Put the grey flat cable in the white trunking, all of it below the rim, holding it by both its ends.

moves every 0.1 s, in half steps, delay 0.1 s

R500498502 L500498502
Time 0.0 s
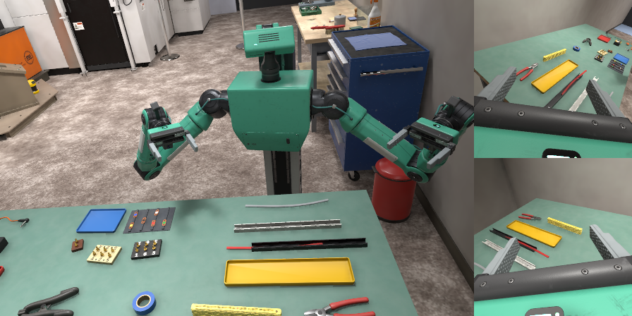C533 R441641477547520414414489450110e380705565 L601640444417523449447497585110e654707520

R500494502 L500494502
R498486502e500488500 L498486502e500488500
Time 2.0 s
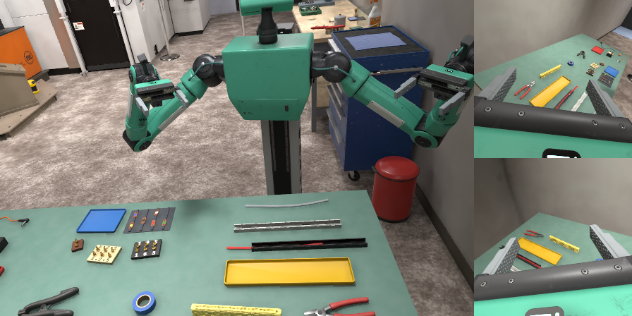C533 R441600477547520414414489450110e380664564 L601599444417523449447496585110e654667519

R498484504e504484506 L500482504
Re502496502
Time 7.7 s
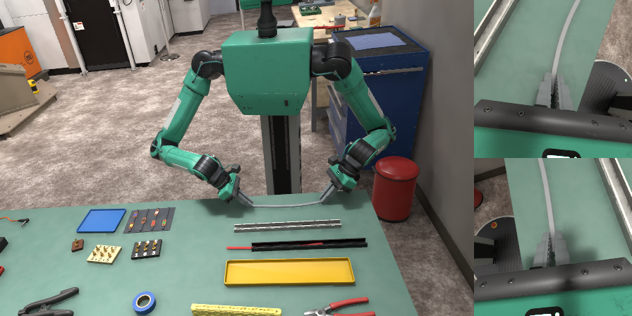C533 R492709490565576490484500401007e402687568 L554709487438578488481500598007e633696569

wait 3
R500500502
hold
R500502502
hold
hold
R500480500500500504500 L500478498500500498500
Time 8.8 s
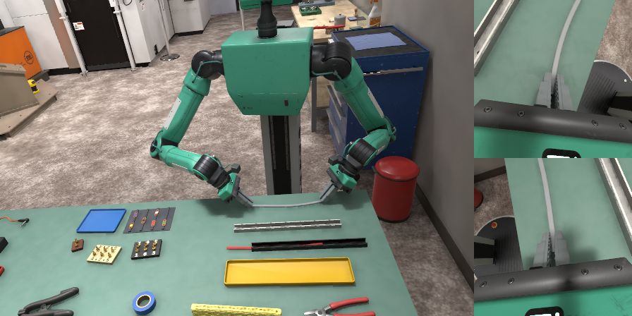C533 R492707490563577489484500401007e401686566 L554707486439578488481500598007e633696565

R497446456502498514500 L493446452504510486500e494498382
R495458438502496516500 L491460434504516484500e486494370
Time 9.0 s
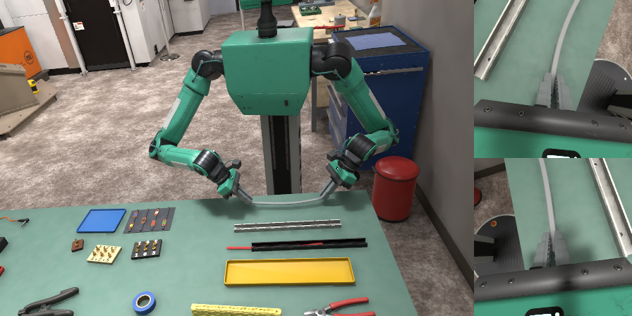C533 R491701487560579490484500401007e402683558 L553701482443581490483500599007e633696553

R495472430502496514500 L491474424502518486500e482486376
R493488428502494512500 L489490420500522490500e481482390
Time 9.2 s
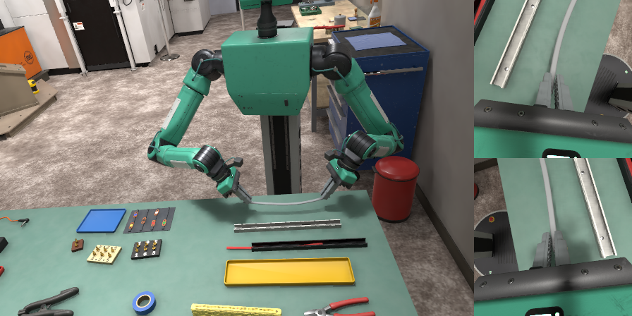C533 R491698479555583492486500401007e405680550 L552698474448585495490500599007e631694539

R493500430500492508500 L489500424500524494500e493472402
R495510440500492504500 L489508438500522496500e505466422
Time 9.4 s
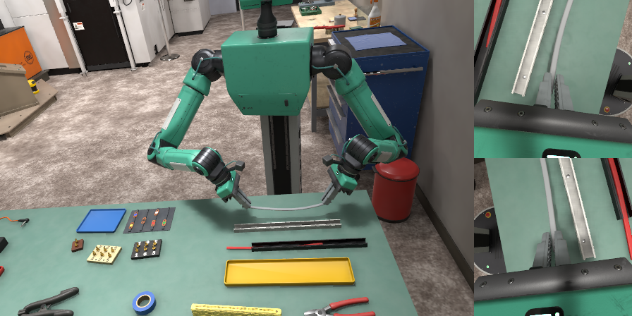C533 R490697471552585494488500401007e407677543 L551697466450587499498500600007e630691529

R497512456500494502500 L493512454498518498500e503474446
R500508478 L496508476498510500500e498488474
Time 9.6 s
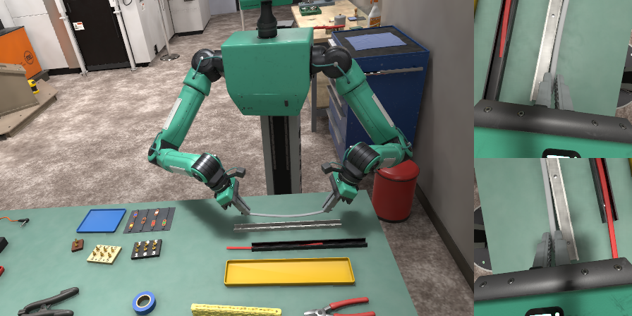C533 R489698465551586496491501400007e409676539 L550698459452588503506499600007e630688522

hold
R500498502
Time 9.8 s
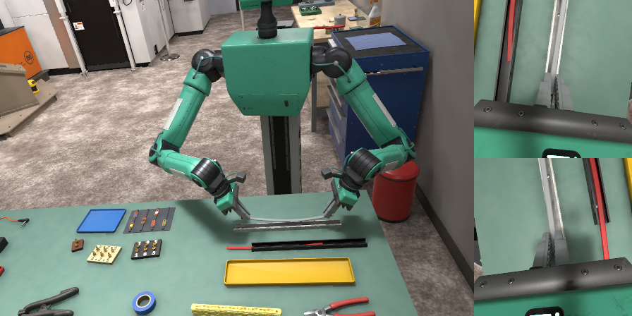C533 R489699462551586496492501400007e410676539 L550699457452588504509500600007e630687521

hold
hold
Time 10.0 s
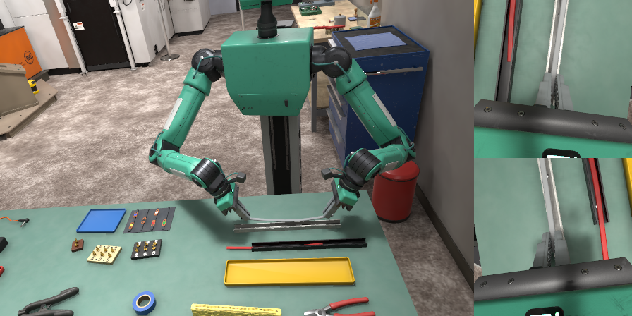C533 R489699463551586496492500400007e410676538 L550699457452588504509500600007e630687522

R500512498498498500500 L498510502500498502500
R500522496 L498520502500496502500
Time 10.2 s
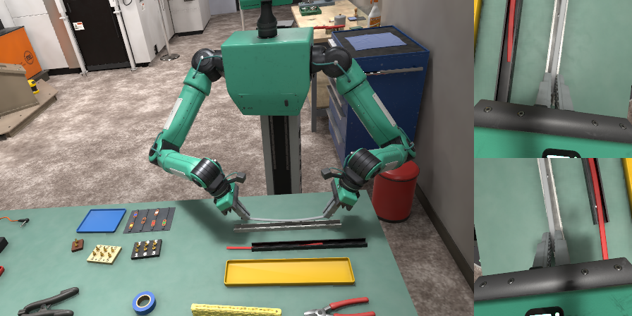C533 R489699462551586496492500400007e410676538 L550699457452588504509500600007e630688522

R502524498 L498524502500494500500
R502522500500502498500 L498522502500490500500
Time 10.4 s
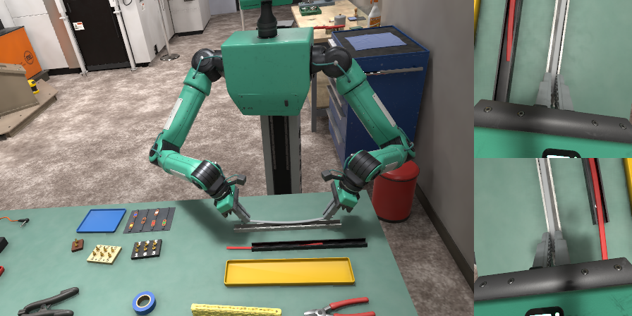C533 R489702462550586496493500400007e410676539 L550702457452588503507500600007e630688523

R500516502500506498500 L498516502500488500500
R500510502500506500513 L496508502498486502513
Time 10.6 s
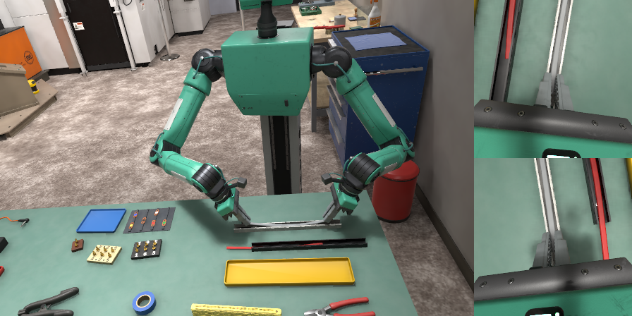C533 R489705461551586496491500400007e410677540 L550705456452588502503499600007e630689525

R500504502500504500500
L500500502500496500500
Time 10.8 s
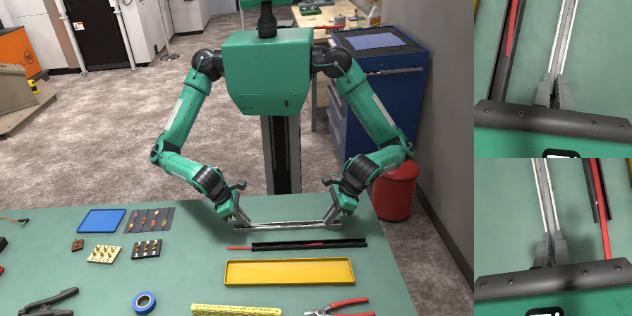C533 R489705461550586495489500401020e411678540 L550705457452587499498500600020e630690526

hold
hold
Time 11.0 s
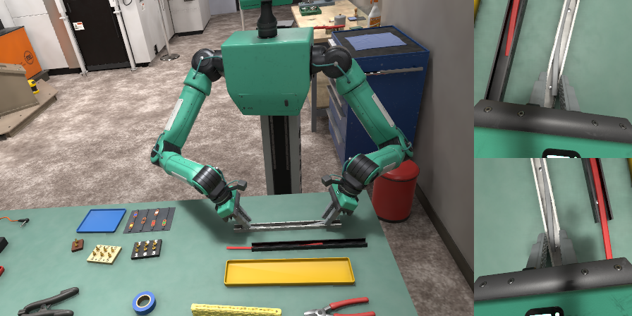C533 R489706461551586495489500401020e411678540 L550705456452588499497500600020e630690526

hold
hold
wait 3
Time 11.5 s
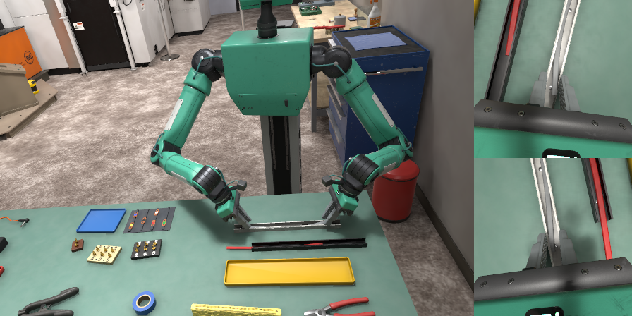C533 R489706461551586494489500401020e411678540 L550705456452588499497500600020e630690526

R504488508500498500500 L494490510500504500500
R512482516500496500500 L488482516500510500500
R518484520500494500500 L482486522500512500500
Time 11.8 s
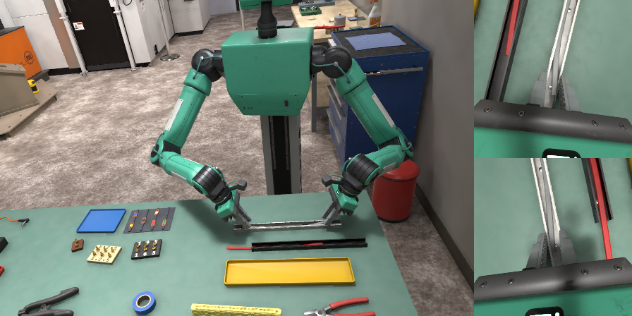C533 R490704462551586495490500401020e411677540 L549704457452588500499500600020e630689525

R518496520500494500500 L482496522500514500500
R512508514 L488508516e490508502
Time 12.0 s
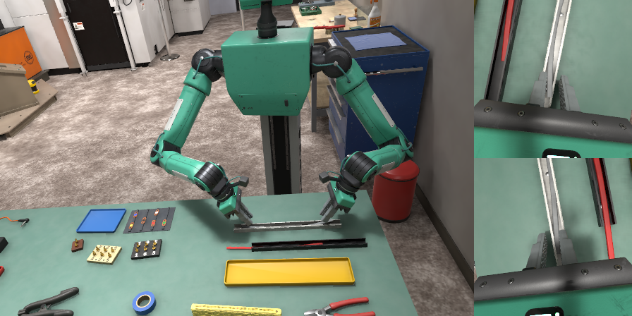C533 R492703464551586496492500400020e411678540 L547703460452588502504500600020e630689525

R504520506 L496518506
R500522502 L498522504
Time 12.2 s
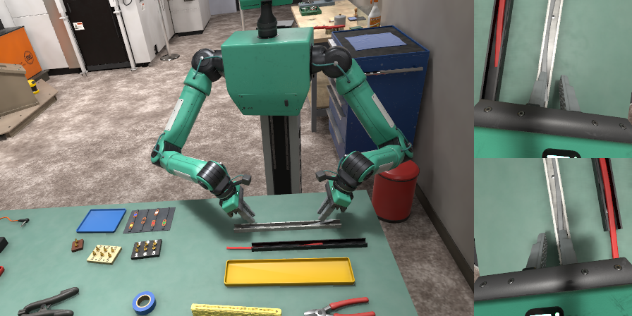C533 R493705465551586497493500400020e411678540 L547705461452588504507500600020e629691526

R500518502e508510506 L498516502
L498510502
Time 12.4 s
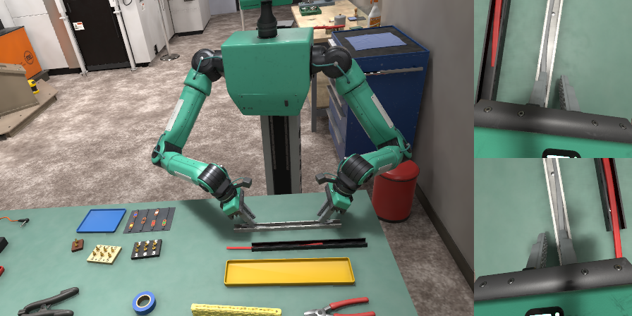C533 R493707465551586497493500400020e412679541 L547707461452588504507500600020e629691527

L500502502
hold
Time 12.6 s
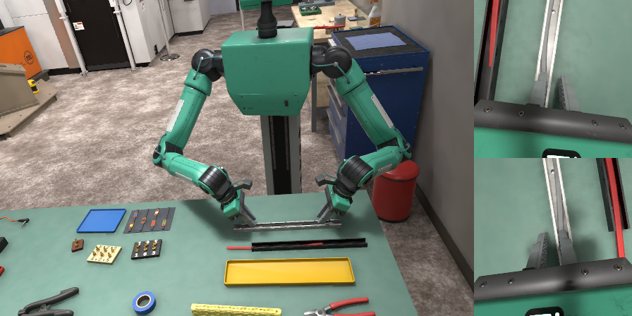C533 R493708465551586497493500400020e412680541 L547708461452587504507500600020e629691527

hold
R498478502 L500478502
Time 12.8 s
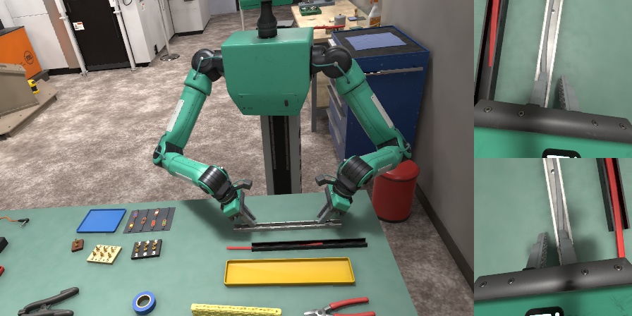C533 R493708465551586497493500400020e412680541 L547708461452587503507500600020e629691527

R496452502500500500530 L502454502500500500530
R488430502498500494500 L512430500500500506500e504488482
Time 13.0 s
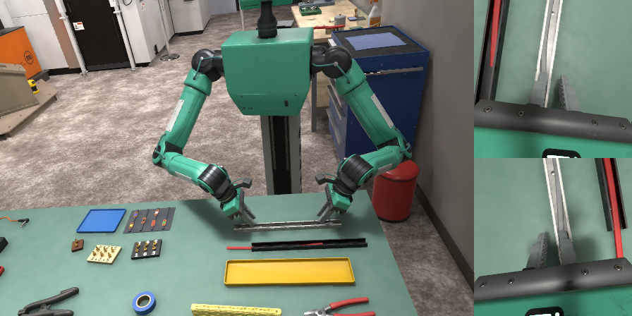C533 R492703465551586497493500400030e411678540 L547703461452587503507500600021e629690525

R476420504498500488540 L524422502500500512540e512486488
R462418506500500486531 L536418502500500514537e522482492
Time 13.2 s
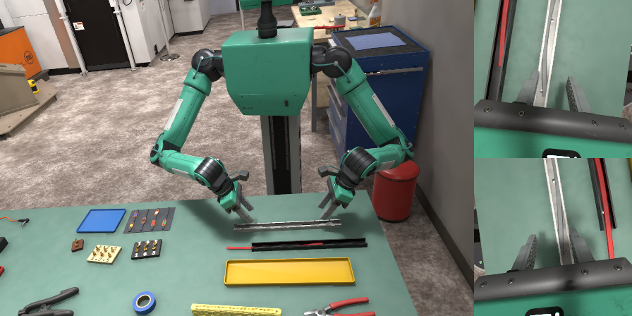C533 R490695465554584496493500400069e409676540 L549695461448585504507500600061e631688524

R452422505500500486500 L544422499500500514500e542466491
R452432505500498486500 L546432497500500512500e556454493
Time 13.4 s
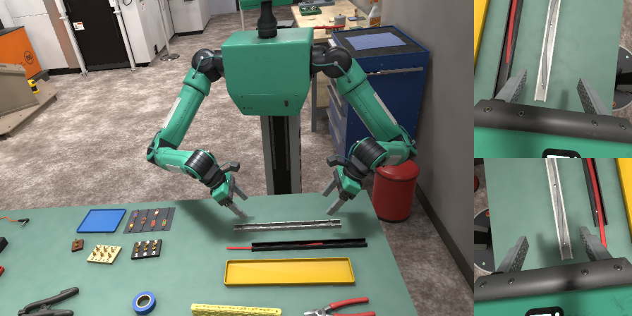C533 R485687466558581496493500400080e405674541 L554687460444583504507500600080e635685524

R458446505500500490500 L542446499500500510500
R476470504500500494500 L524470502
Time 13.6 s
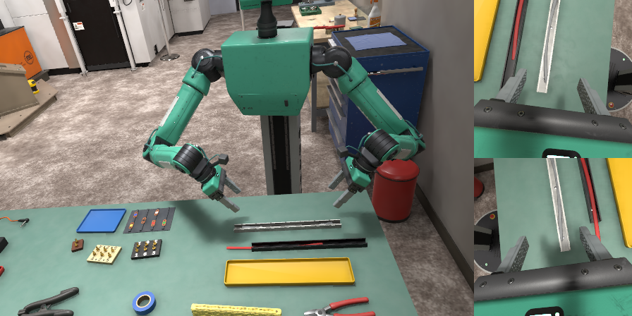C533 R481681466561579496493500400080e402672542 L559681460441580503507501600080e641681524

R492490502 L508490502
hold
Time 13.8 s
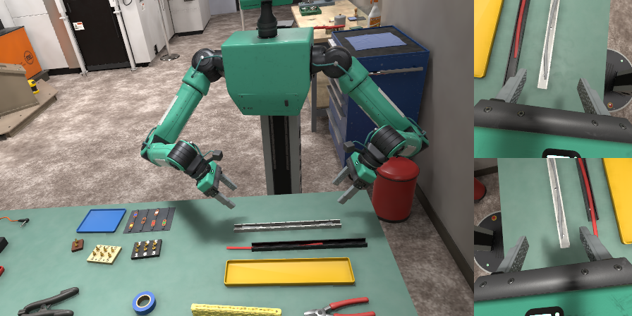C533 R480680466562578496493500400080e402672542 L560680460440580504507501600080e641680524

hold
hold
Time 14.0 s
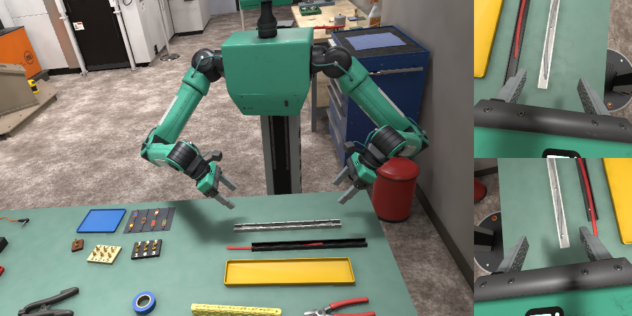C533 R480680466562578496493500400080e402672542 L560680460440580504507500600080e641680524

hold
hold
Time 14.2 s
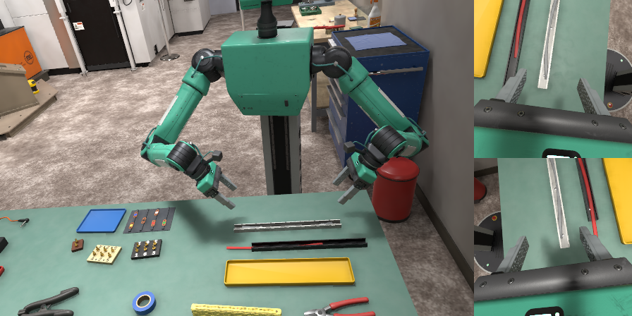C533 R480680466562578496493500400080e402672542 L560680460440580504507500600080e641680524

hold
hold
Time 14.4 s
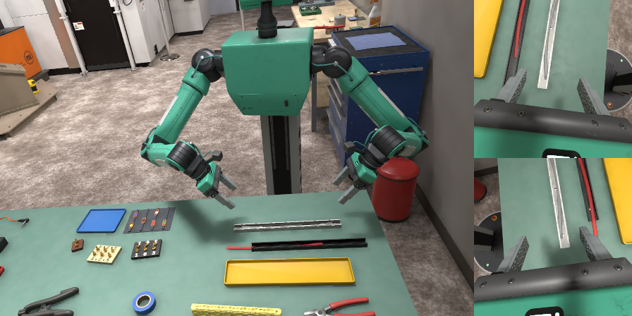C533 R480680466562578496493500400080e402672542 L560680460440580504507500600080e641680524

hold
hold
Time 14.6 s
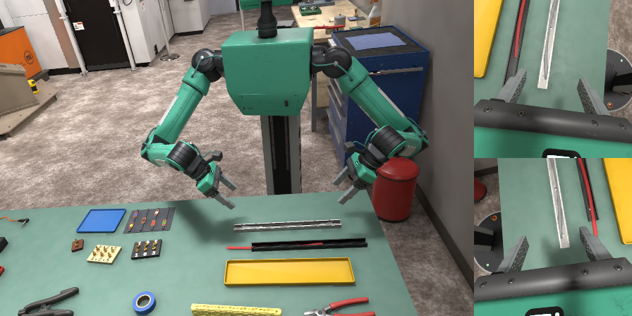C533 R480680466562578496493500400080e402672542 L560680460440580504507500600080e641680524

done
